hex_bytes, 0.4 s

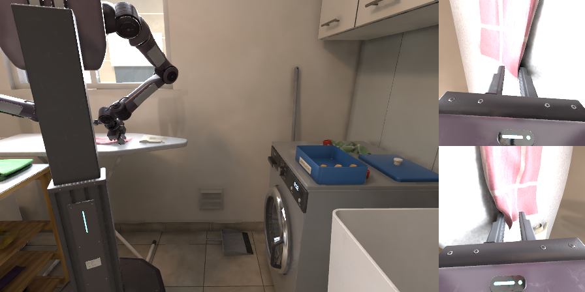R -529 352 1228, 2 77 64, 3 -64 76, 24. L -773 352 1238, 2 77 64, -3 64 -77, 24. Base. Camera 407, 0 30 95, 100 0 0

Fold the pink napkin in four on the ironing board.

8758BC65682386869DC8C8647C95E67CE7D3695C7E800800800
